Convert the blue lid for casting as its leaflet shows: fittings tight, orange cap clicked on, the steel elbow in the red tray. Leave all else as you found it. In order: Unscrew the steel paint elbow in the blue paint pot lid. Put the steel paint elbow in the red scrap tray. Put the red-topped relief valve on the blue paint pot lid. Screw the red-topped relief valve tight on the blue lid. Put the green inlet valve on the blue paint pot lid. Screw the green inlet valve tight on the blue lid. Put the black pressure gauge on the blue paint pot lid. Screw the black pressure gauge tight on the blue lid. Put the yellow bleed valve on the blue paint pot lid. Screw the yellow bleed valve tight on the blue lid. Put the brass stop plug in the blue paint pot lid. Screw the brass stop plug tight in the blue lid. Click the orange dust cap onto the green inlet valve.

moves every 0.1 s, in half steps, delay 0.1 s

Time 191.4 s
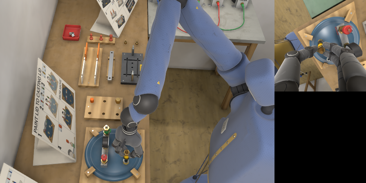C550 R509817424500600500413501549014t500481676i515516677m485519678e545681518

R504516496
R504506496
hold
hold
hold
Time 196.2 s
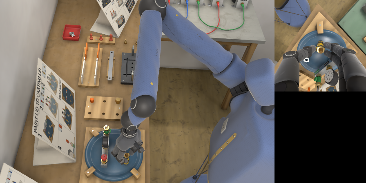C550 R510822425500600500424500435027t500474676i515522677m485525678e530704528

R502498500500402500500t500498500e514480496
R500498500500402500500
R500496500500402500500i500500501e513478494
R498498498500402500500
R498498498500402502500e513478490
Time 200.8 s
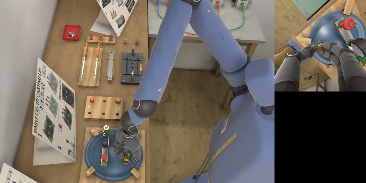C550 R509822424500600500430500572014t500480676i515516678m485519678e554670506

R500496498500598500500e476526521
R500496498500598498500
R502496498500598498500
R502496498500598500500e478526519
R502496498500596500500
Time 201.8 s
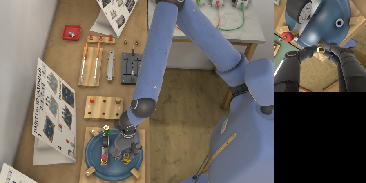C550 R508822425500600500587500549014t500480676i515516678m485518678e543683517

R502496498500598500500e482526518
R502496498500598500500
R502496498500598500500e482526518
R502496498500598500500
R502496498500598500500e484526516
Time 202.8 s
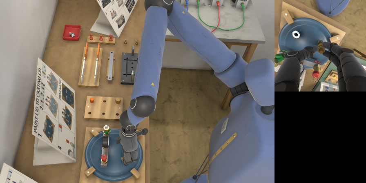C550 R509822426500600500524500403014t500480676i515516678m485519678e534697526

R502496496500598500500e485524508
R502496498500598500500
R502496496500598500500e487522506
R502496498500594500500
R502496498500582500500
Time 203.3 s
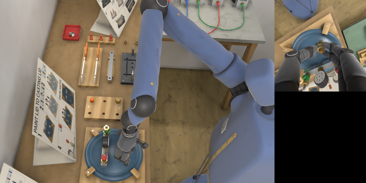C550 R510822425500600500438500421014t500480676i515516678m485519678e530703528

R500496498500558500500e494512503
R500496498502528500500
hold
R500496500
hold
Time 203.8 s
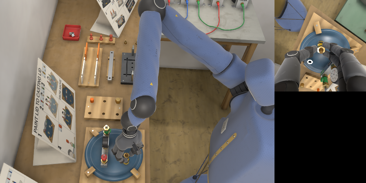C550 R510822425500600500411500455014t500480676i515516678m485519678e529705528

hold
Rt500516493i500488495m500487495
Rt500501500i500499500m500499500
R500496500500498500500t500499500i500501500m500501500
R500496500500494500500t500498500i500502500m500502500
R500498500500476500500t500497499i500503499m500503499
R500498500500454502500t500494500i500509500m500507500
R500498500500430502500t500492500i500510500e510486497
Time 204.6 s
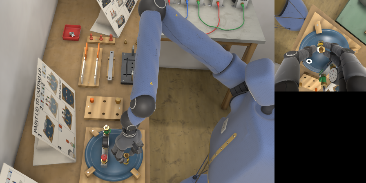C550 R510822425500600500414500448021t500477676i515519678m485521678e529705529

R502496500502412500500t500496500
R502496498502404500500t500499500i500503500e511480493
R498498498500404500500
R498498498500402500500i500499500e511480495
R500498496500404500500
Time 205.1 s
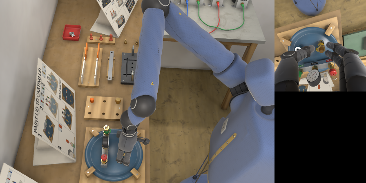C550 R509822426500600500477500403034t500471676i515529678m485527678e532700527

R500498498500404502500e513478490
R500498496500402502500
R500498496500404500500e513478489
R500498496500404500500
R500498496500404502500
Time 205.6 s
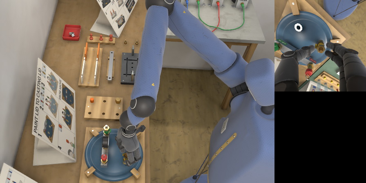C550 R509822425500600500564500423033t500471676i515528678m485527678e536693524

R500498498500402502500e517478486
R502496496500404500500
R502496496500402500500e516476482
R501498494500402500500
R502498496500402502500
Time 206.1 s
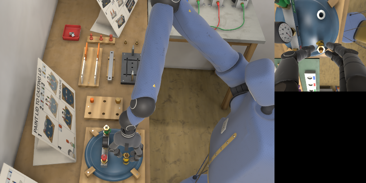C550 R508822425500600500600500503033t500471676i515528678m485527678e540687520

R504498496500402502500e518478482
R504498498500404500500
R504498496500404500500e518478480
R502498496500402500500
R504498496500404502500
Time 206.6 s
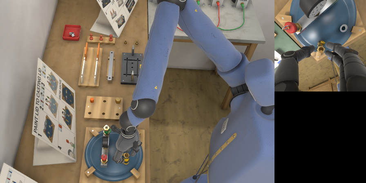C550 R509822424500600500558500581033t500471676i515528678m485527678e545680515

R504496498500402502500e520476482
R506496499500404500500
R504498498500404500500e520478480
R504500498500402500500
R504498500500402500500
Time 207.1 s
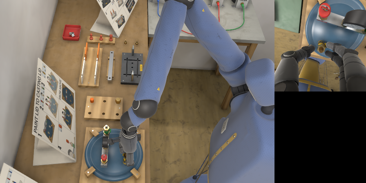C550 R509822424500600500471500596033t500471676i515528678m485527678e551673509

R504496500500410500500e520480480
R502498500500422500500
R502498500500448500500
R502498500500478500500
hold
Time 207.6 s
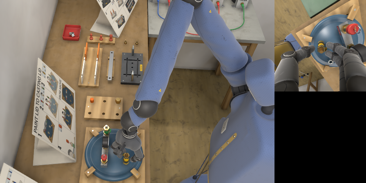C550 R510822424500600500414500550033t500471676i515528678m485527678e556668504

hold
hold
Rt500504500i500495500m500495500
hold
R502498498500502502500t500504500i500495500
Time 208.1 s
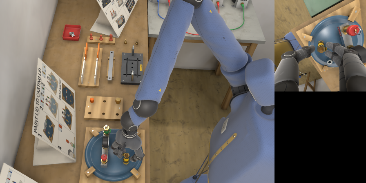C550 R510822425500600500413500548030t500473676i515526678m485525678e556668504

Rt500504501i500495500m500495500
R502498498500502500500t500504501i500495500m500495500
Rt500504500i500495500m500499500
R502500498500502500500t500500499i500495500
Rt500502499i500499500m500498499
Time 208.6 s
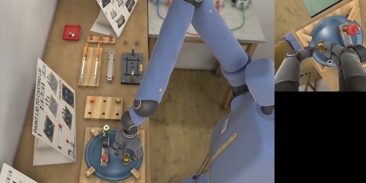C550 R510822425500600500413500550021t500478677i515519678m485524679e556668504

R502500498500502500500t500512496i500492497m500489497
R502500498500510500500t500523490i500484493m500481493
R502500496500544500500t500530486i500478490m500474490
R502498496500580498500e478520517
R500498496500598498500
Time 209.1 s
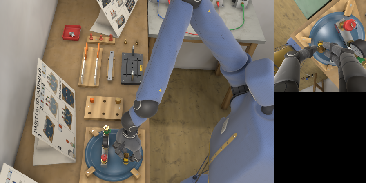C550 R509822424499600500427499569018t500480676i515517678m485524679e555669505

R500500496500602500500m500473489
R500498498498602500500e473530529
R500498498498600500500
R500498498498602500500e473532531
R500498498498602500500
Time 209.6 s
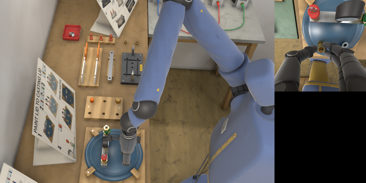C550 R509822424500600501513499599018t500480676i515517678m485524679e549675510

R500500498498600500500e475530529
R500500498498600500500
R500498500498598502500e479528527
R500498500498596502500
R502500500498598502500e481528524
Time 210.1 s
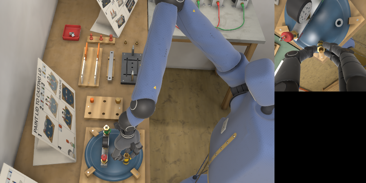C550 R508822425501600501587499549018t500480676i515517678m485524679e543683516

R502500500498598502500
R502500500500596502500e482526520
R502500500500596502500
R502500500500598502500e484526516
R502500500500598502500
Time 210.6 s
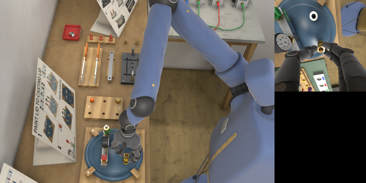C550 R508822425501600499592499461018t500480676i515517677m485524679e538690522

R502500500502598500500e485524510
R502500498502596500500
R502500498502596502500
R504500498502596502500e485522508
R504500498502598500500
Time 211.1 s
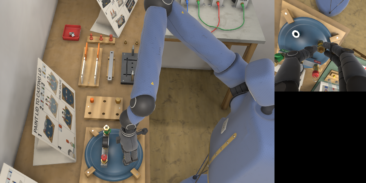C550 R509822426500600499525499403017t500480676i515517677m485524679e534697527

R502500498502596500500e486520504
R502500498502596500500
R502500498502598500500e486522502
R502500498502596500500
R502500498502586498500e488518499
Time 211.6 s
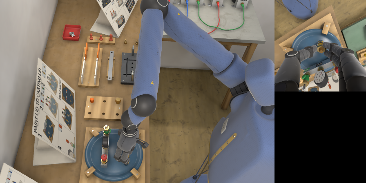C550 R510822425499600499439499421017t500480676i515517678m485524679e531703529

R502500498502572498500
R502500498502546500500
R500500498502518500500
hold
R500500500
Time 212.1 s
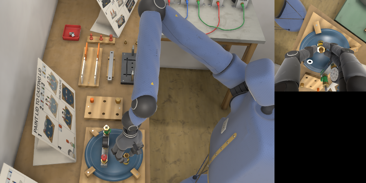C550 R510822425499600500410499456017t500480676i515517677m485523679e529706529

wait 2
R500498500t500517493i500487495m500483494
R500498500500498498500t500503499i500498499m500497499
Rt500499500i500501500m500501500
R500498500500494498500t500498500i500502500m500503500
R500498500502476500500t500497500i500503500m500504500
R500498500502454500500t500494500i500508500m500507500
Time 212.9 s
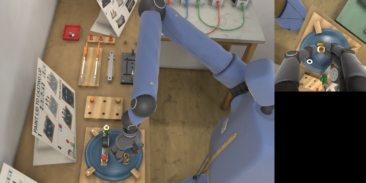C550 R510822425500600499412499452022t500477676i515520678m485525678e529706529

R500498498500428500500t500494500i500508500m500504500e510484497
R500498498500412500500i500507500m500501500
R502498500500404500500i500503500m500498500e511480495
R500498498500402500500
R498498498500404502500i500499500e513480492
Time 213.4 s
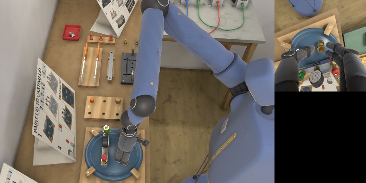C550 R509822426500600500468500405035t500471676i515528678m485528678e531701528

R500498498500404502500
R500498498502404500500e511480491
R500498496502402500500
R500498496500404500500e513478489
R500498496500404500500
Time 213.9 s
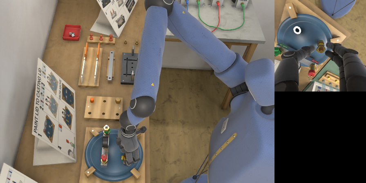C550 R509822425500600500555500417034t500471676i515527678m485528678e535695525

R500496496500402502500
R500498496500404502500e515478488
R502498496500402500500
R502498496500402500500e516476484
R502498496500404500500
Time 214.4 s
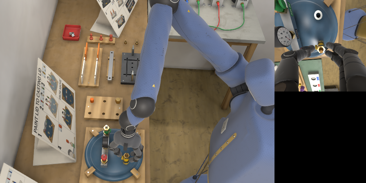C550 R508822425501600500600499493034t500471676i515527678m485528678e539689521

R502496496500404502500
R504498496500404502500e516478484
R504498496500402500500
R504498496500404500500e518478480
R502498498500404500500
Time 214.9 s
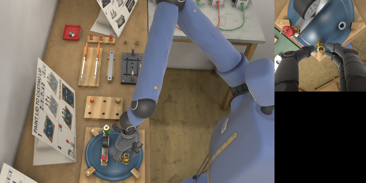C550 R509822424501600500567500575034t500471676i515527678m485528678e544682516

R504498498500408500500
R504496498500420500500e516480484
R504498498500440502500
R502498496500470502500
R500498498500492500500
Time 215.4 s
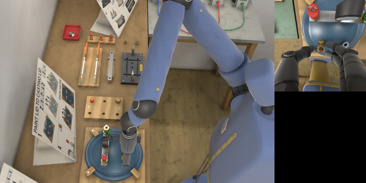C550 R509822424500600500502500600034t500471676i515527678m485528678e549676511

hold
hold
hold
Rt500505500i500495500m500494500
R502498498500502500500
Ri500495500m500494500
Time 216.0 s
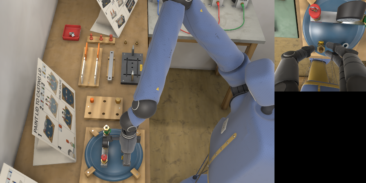C550 R509822424500600500501500600032t500472676i515526678m485527678e549676511

R500498498500502500500t500505500i500495500m500494500
Rt500505500i500495500m500494500
R502498498500502500500i500495500m500494499
Rt500499500i500495500m500499499
R502500498500502500500t500505498i500497499m500494498
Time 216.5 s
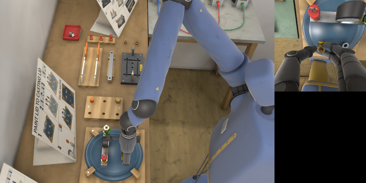C550 R509822424500600500503500600019t500478677i515519678m485519679e549676511

Rt500517494i500489496m500486495
R502498498500508500500t500527488i500482492m500479491
R502498498500542500500t500522491i500485494m500482493
R500498500500580500500e482520516
R500498500500596500500t500522490i500484493m500481492
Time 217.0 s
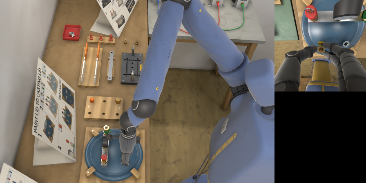C550 R509822424500600500516500599015t500480676i515517678m485518678e548677513

R500498500500598500500t500525488i500482492m500479491
R500498500500600500500t500528486i500479491m500476490e478528521
R500498500500600500500t500529486
R500498500502598500500m500475490
R500498500500598500500t500528486e482526516
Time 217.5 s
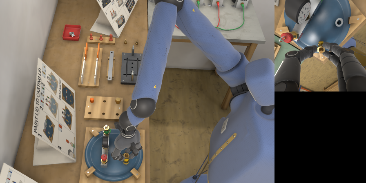C550 R508822425500600500588500547015t500480676i515517677m485518678e542684518

R502498500500600500500
R502498500500598500500
R502498500500598500500e483526514
R502498500500598500500
R502498500500598500500e483526512
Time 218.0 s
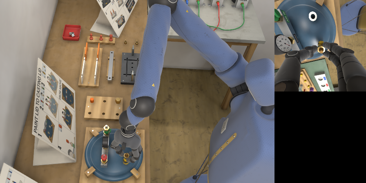C550 R508822426500600499591500458014t500481676i515517677m485518678e538691523

R502498498500598500500
R502498498500600500500e483526510
R502498498500598500500
R502500498502598500500e487522508
R502500498502596500500
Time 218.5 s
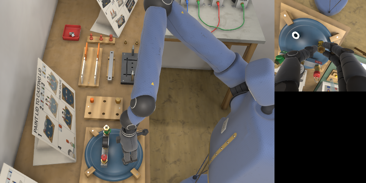C550 R509822426500600499521499402014t500481676i515516677m485519679e533698527

R500498498500596500500i500482492m500473488
R498500500500588500500e487522510
R500500500500578500500
R498498500502554500500i500486493
Ri500488494m500472487
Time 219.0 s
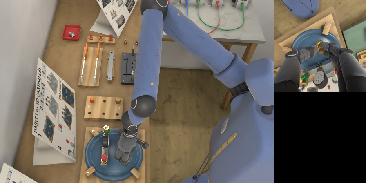C550 R510823425500600499443499418011t500482675i515511676m485520679e530703528

hold
R494498501500504500500
hold
Ri500490495m500471487
hold
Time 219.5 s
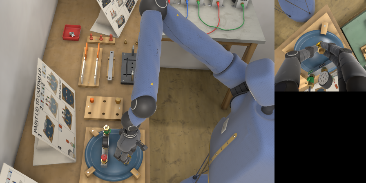C550 R510823425500600500435500424011t500482675i515510676m485520679e530704528

hold
Rt500518492i500493497m500480492
R494496503t500504499i500498500m500495499
Rt500499500i500501500m500501500
Rt500498500i500503500m500502500
Rt500497499i500504499m500503499
Rt500495499i500509500m500505499
R494496503t500488500i500520501m500509499
Rt500492501i500524502m500509499
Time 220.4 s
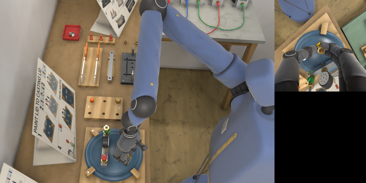C550 R510823425500600500435500424020t500476675i515513675m485525678e529705529

Ri500523503m500504500
Ri500509502
Ri500499501m500498500
Ri500494500
R502492498
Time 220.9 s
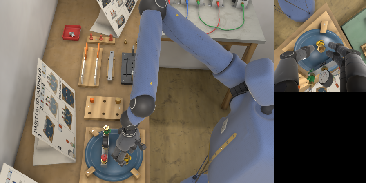C550 R509822426500600500434500425040t500469676i515534678m485530678e530704529

R502480498
R502460502500496502500e519476506
R499432512500482504500e536456520
R499418530501464510500e552446536
R496442555502438516500e557456560
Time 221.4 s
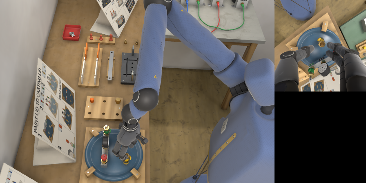C550 R509811428498600499442498419038t500469676i515530678m485530678e534698531

R492472573504416522500e557472578
R491488582509408525500e556482584
R493492581513408525500e558486584
R493492579517410524500e556492582
R492492575519414524500e553500581
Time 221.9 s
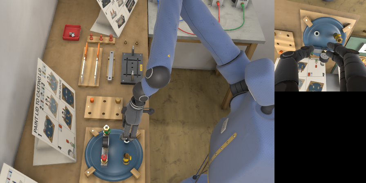C550 R506805449478598496517500401038t500469676i515530678m485530678e550690550

R492494573521418522500e553506577
R492496571524420515500e548512571
R492496569525424511500e544516566
R489496568527426507500e541516560
R491498567528426503500e536516554
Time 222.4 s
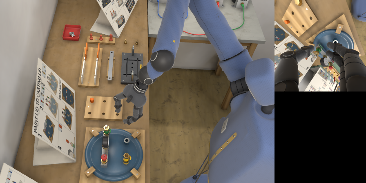C550 R503804469467594494578523442038t500469676i515530678m485530678e565691570

R491500563528428499500e531516547
R491502563526430495500e529516539
R491502561523430489500e524514532
R491504561523430487500e517510522
R490506557523432487500e510508515
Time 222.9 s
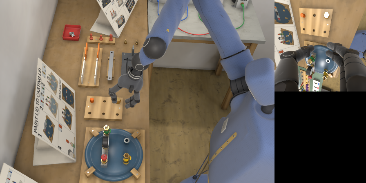C550 R501805487476597496597524509038t500469676i515530678m485530678e573695582

R490508557521430486500e507508511
R490510557516428484500e505504508
R490518553515426486500e498506504
R493532547513422489500e492512505
R495544541511420489500e486516504
